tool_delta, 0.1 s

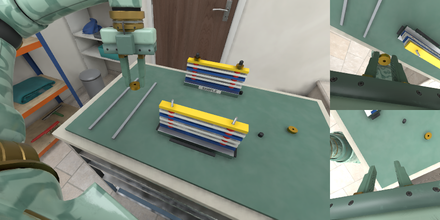R 371 218 102, -21 96 18, 62 -1 79, 41. L -78 217 308, -1 98 -20, 100 -1 -8, 26. Base. Head 32 46. Camera 425, 0 73 69, 100 0 0

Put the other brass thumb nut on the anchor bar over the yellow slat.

R499500500500500500500 L500501500500500500490 B509490565
